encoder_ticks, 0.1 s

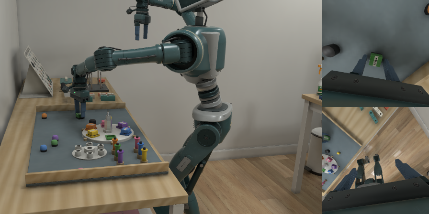R joints 138 42 -108 106 -52 96 -120, 378 -174 389, 0 0 -100, 0 -100 0, 110. L joints 84 32 -104 73 -90 72 -80, 545 198 37, 0 0 -100, 85 -53 0, 47. Torso joints 401. Base. Camera -329 1688 557, 29 -92 -27, -95 -31 4
3621,2528,817,3253,1451,3142,682,110,2998,2408,862,2882,1020,2865,1140,47,401,0,0,2048

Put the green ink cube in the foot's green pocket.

3621,2528,817,3253,1451,3142,682,110,2994,2407,861,2878,1017,2860,1138,47,401,0,0,2048
